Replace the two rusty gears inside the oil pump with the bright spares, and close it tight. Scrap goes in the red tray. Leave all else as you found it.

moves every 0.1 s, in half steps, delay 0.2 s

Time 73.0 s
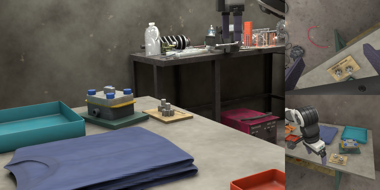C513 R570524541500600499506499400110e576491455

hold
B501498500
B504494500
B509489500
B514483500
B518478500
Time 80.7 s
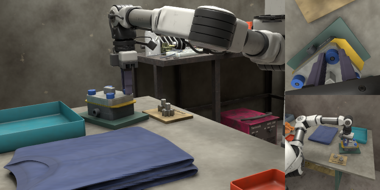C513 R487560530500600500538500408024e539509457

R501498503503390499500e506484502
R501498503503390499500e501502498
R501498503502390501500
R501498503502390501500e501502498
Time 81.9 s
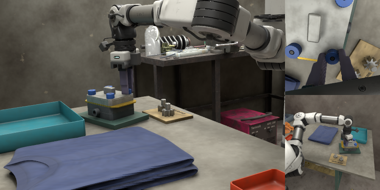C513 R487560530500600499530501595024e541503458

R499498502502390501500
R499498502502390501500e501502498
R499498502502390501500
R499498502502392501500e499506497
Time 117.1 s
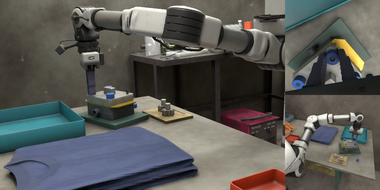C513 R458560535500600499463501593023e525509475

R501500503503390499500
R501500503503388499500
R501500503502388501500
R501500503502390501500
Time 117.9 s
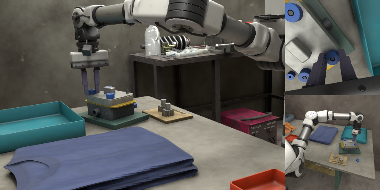C513 R458560535500600500408500462023e527499477

hold
hold
hold
hold
hold
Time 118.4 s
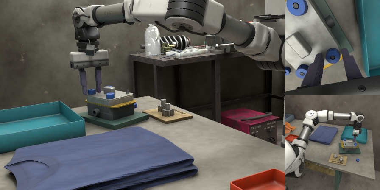C513 R458560536500600500409500458034e527498477

R501500498500546500500
R501500498500592500500
R500500500500608500500
R498500499500610500500
R500500500500612500500
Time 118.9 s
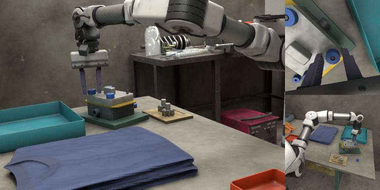C513 R459559535500600500401500489034e527500476

R500500500499610502500
R500500500499610502500
R500500500500610500500e493526496
R500500500500612500500
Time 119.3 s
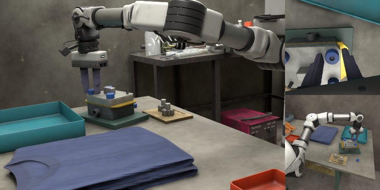C513 R459559535500600500424500565034e526505475

R498502499499612502500
R500500500499610502500
R500500500500610500500
R500500500500610500500
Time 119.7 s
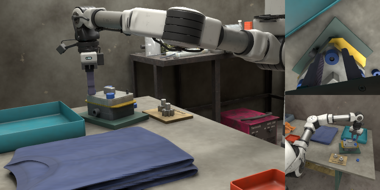C513 R458560535500600500497500600034e525510474

R500500500499610502500
R500500500499612502500
R500500500498612499500
R500500500498610499500
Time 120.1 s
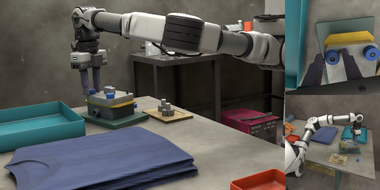C513 R458559535500600500571500571034e524513474

R500500500500610500500
R500500500499612502500
R500500500499612502500
R500500500500610500500
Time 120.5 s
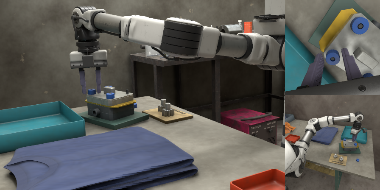C513 R458559535500600500600500496034e523515474

R500500500500602500500
R500500500500564500500
R500500500500524500500
hold
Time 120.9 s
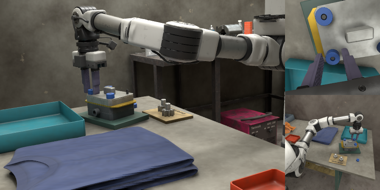C513 R458559535500600500566500425034e523518474

R500502500500500500466
hold
R500500500
hold
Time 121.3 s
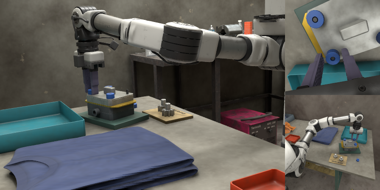C513 R458560535500600500558500418034e523518474

hold
hold
R499500502500492500500
R499500502500454500500
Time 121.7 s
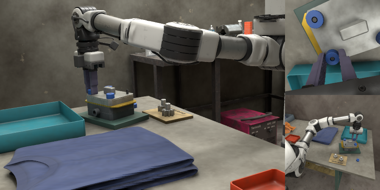C513 R458560535500600500558500418024e523518474

R499500502500414500500e499498502
R499500502500394500500
R499500502500388500500
R499500502500388500500
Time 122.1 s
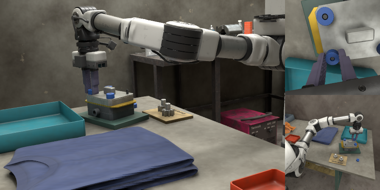C513 R458560535500600500581500441023e523517474

R499500502501388498500
R499500502503388499500
R499500502502388501500
R499500502502388501500
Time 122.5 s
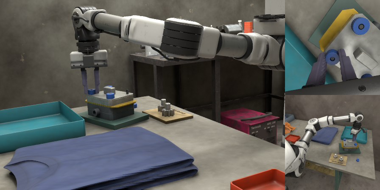C513 R458560535500600500598500519023e523515474

R499500502500390500500
R499500502501390498500
R499500502502388501500
R499500502502388501500
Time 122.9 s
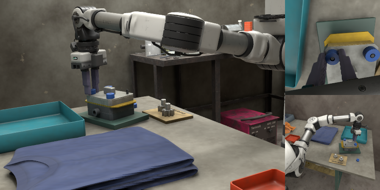C513 R458559535500600499552501585023e524512474

R499500502502390501500
R499500502502390501500e502492501
R499500502503390499500
R501500503503388499500
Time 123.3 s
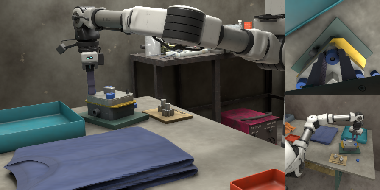C513 R458559535500600499473501596023e525508475

R501500503502388501500
R501500503500390500500
R501500503502390501500
R501500503502390501500
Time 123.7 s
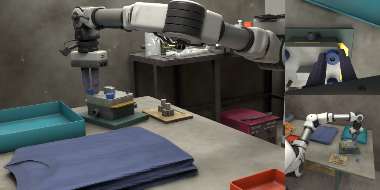C513 R458559535500600500411500545023e526505475

R501500503500396500510
R501500503500434500500
hold
hold
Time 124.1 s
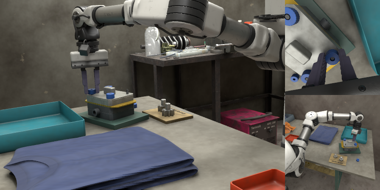C513 R458559535500600499406500467023e527500476

hold
hold
hold
hold
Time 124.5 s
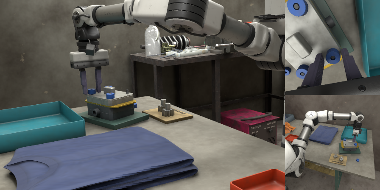C513 R459559535500600500409500458033e527499477

hold
R500500500500544500500
R498500499500590500500
R498500499500610500500
R500500500500612500500
R500500500499610502500
